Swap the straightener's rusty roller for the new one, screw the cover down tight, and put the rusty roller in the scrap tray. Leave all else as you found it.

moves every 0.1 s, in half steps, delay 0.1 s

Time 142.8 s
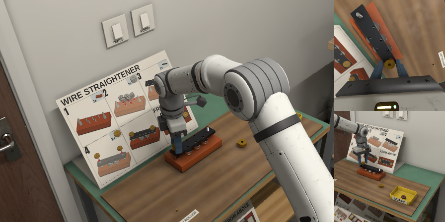C535 R490689467501600500535500406037e531592392

R500500500502390500500
R500498500502390500500
R500498500500390500500
R500498500500398500500
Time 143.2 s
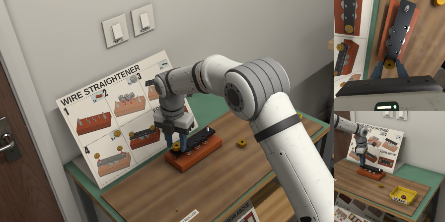C535 R490689467500600501592500461037e531592392

R502500500500436500500
R500500500500476500500
hold
hold
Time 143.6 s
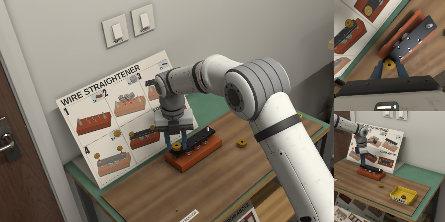C535 R490689467500600500600500499037e531592392

R502498500500500500485
hold
hold
R500500500
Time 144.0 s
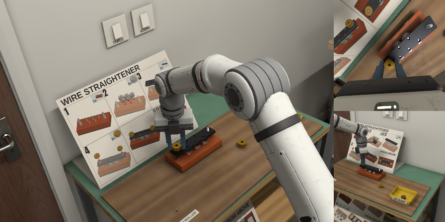C535 R490689467500600500600500499029e531592392

R500500500500508500500
R500500500500546500500
R500500500500586500490
R500500500500606500500
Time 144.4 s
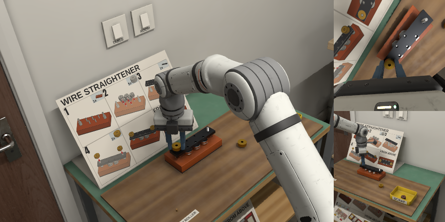C535 R490689467500600500597500477029e531592392

R500500500500608502500
R500500500500610502500
R498500500500610500500
R498500500500610500500
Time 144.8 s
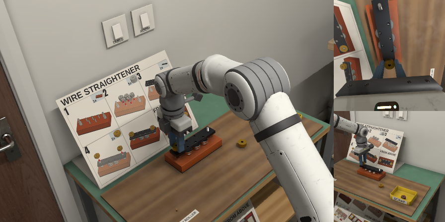C535 R490689467501600500551500414028e531592392

R498500500500610502500
R498500502500610502500
R498500502500610502500
R498500502500610500500
